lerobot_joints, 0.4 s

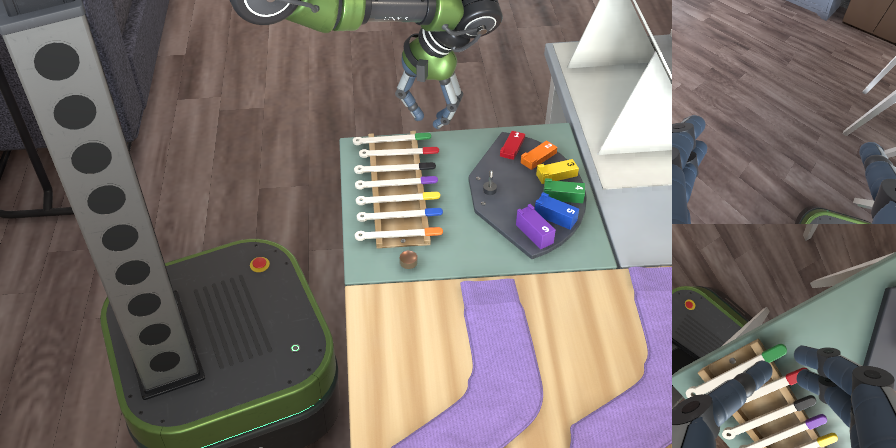R joints 2 8 66 25 -105 40, 442 -189 843, 1 -1 -100, 74 -67 1, 19, tips 0 -19 145, 12 17 147, -12 18 147. L joints 76 -20 108 54 -110 17, 311 421 990, 69 13 -71, 18 -98 0, 126, tips 0 75 145, 12 -74 147, -12 -74 147. Torso joints 819. Base. Camera -58 -1256 1780, 20 67 -71, 93 -35 -7
{"right_j1.pos": 2.1, "right_j2.pos": 8.4, "right_j3.pos": 66.1, "right_j4.pos": 25.2, "right_j5.pos": -105.1, "right_j6.pos": 40.2, "right_grip.pos": 15, "right_thumb_x.pos": 0.0, "right_thumb_y.pos": -18.7, "right_thumb_z.pos": 145.5, "right_index_x.pos": 11.5, "right_index_y.pos": 17.1, "right_index_z.pos": 146.5, "right_middle_x.pos": -11.5, "right_middle_y.pos": 17.9, "right_middle_z.pos": 146.8, "left_j1.pos": 75.6, "left_j2.pos": -19.9, "left_j3.pos": 108.4, "left_j4.pos": 53.9, "left_j5.pos": -110.1, "left_j6.pos": 17.2, "left_grip.pos": 100, "left_thumb_x.pos": 0.0, "left_thumb_y.pos": 75.2, "left_thumb_z.pos": 145.4, "left_index_x.pos": 11.5, "left_index_y.pos": -74.1, "left_index_z.pos": 146.5, "left_middle_x.pos": -11.5, "left_middle_y.pos": -74.1, "left_middle_z.pos": 146.5, "t1.pos": 819.3, "forward.pos": 0.0, "left.pos": 0.0, "turn_left.pos": 0.0}

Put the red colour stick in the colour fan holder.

{"right_j1.pos": 6.2, "right_j2.pos": 0.6, "right_j3.pos": 75.6, "right_j4.pos": 36.1, "right_j5.pos": -92.7, "right_j6.pos": 64.5, "right_grip.pos": 15, "right_thumb_x.pos": 0.0, "right_thumb_y.pos": -18.8, "right_thumb_z.pos": 145.4, "right_index_x.pos": 11.5, "right_index_y.pos": 17.0, "right_index_z.pos": 146.6, "right_middle_x.pos": -11.5, "right_middle_y.pos": 18.0, "right_middle_z.pos": 146.7, "left_j1.pos": 75.5, "left_j2.pos": -19.9, "left_j3.pos": 108.4, "left_j4.pos": 53.9, "left_j5.pos": -110.1, "left_j6.pos": 17.3, "left_grip.pos": 100, "left_thumb_x.pos": 0.0, "left_thumb_y.pos": 75.2, "left_thumb_z.pos": 145.4, "left_index_x.pos": 11.5, "left_index_y.pos": -74.1, "left_index_z.pos": 146.5, "left_middle_x.pos": -11.5, "left_middle_y.pos": -74.1, "left_middle_z.pos": 146.5, "t1.pos": 819.4, "forward.pos": -0.1, "left.pos": 0.0, "turn_left.pos": 0.0}
